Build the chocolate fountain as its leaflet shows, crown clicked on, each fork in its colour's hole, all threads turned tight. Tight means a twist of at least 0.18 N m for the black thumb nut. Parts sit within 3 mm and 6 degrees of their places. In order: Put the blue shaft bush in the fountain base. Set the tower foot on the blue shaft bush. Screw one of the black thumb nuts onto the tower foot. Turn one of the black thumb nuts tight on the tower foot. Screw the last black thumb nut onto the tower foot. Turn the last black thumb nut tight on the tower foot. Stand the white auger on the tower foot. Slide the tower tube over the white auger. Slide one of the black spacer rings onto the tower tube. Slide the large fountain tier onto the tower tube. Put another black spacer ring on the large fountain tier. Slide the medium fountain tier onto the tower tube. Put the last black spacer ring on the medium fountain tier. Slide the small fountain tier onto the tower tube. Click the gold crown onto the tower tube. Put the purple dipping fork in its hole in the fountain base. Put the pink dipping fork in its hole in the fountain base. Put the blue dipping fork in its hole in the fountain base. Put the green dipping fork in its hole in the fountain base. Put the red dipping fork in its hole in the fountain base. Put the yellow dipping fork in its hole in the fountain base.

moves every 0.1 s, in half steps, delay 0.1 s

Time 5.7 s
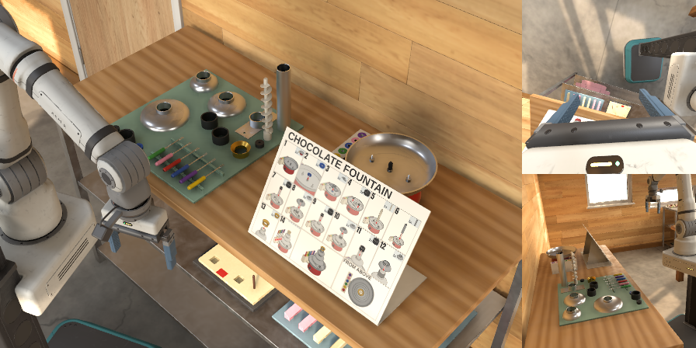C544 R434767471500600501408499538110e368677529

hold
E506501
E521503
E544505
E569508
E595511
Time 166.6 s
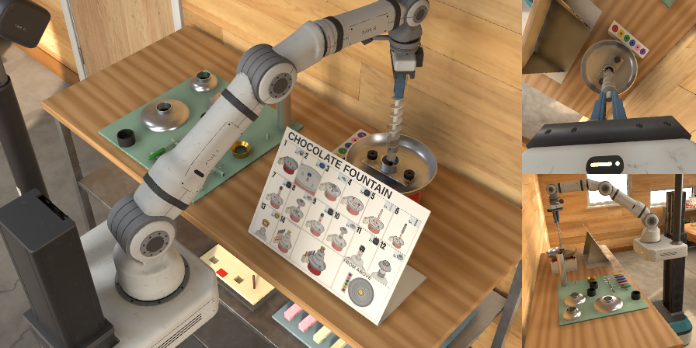C544 R572768594500600500505500600011e495713543

hold
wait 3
R500500500
R500502500
R499506501
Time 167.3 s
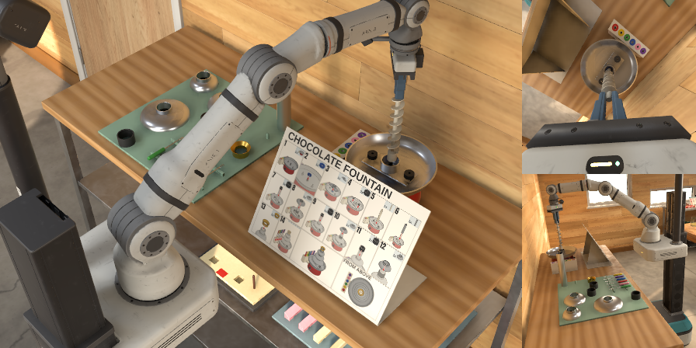C544 R572768594500600500505500600011e495713543

R499508501
R499508501
R499508501
R499510501
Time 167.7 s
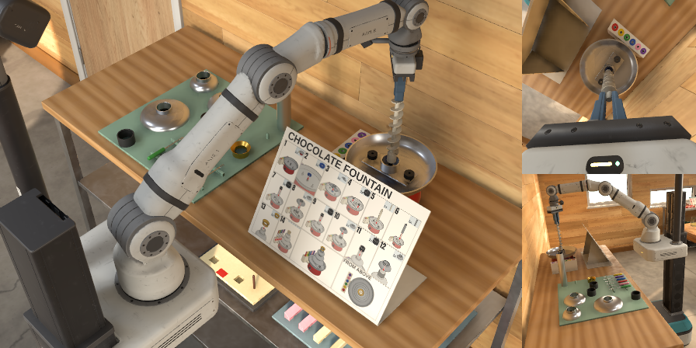C544 R572770594500600500505500600011e495713543

R499510501
R500508500
R500508500
R500510500
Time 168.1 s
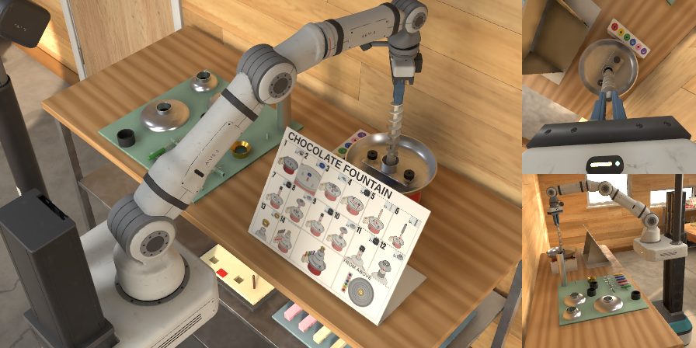C544 R572772594500600500505500600011e495713543

R500510500
R500510500
R499508499
R499508499
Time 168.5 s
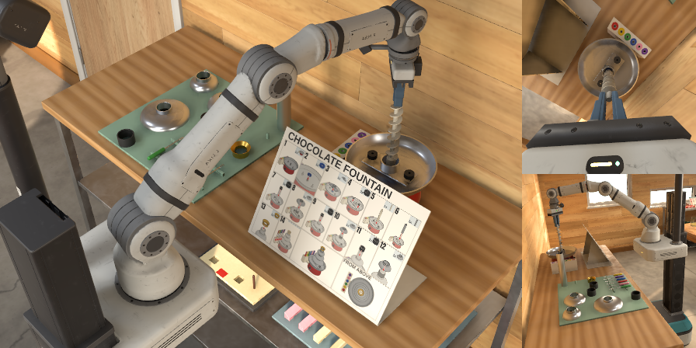C544 R572774594500600499505501600011e495713543

R500508500
R500508500
R500506500
R500504500
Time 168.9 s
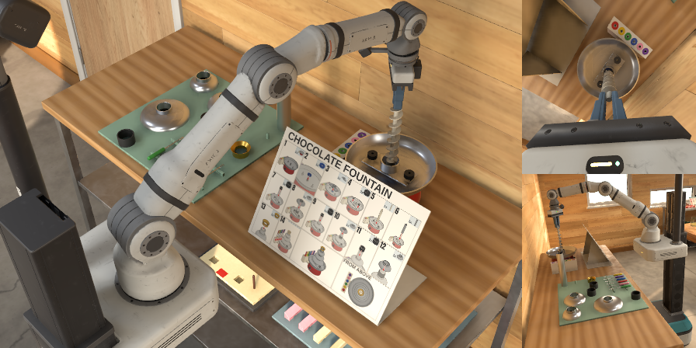C544 R572776594500600500505500600011e495713543

hold
hold
R500502500500500500520
hold
hold
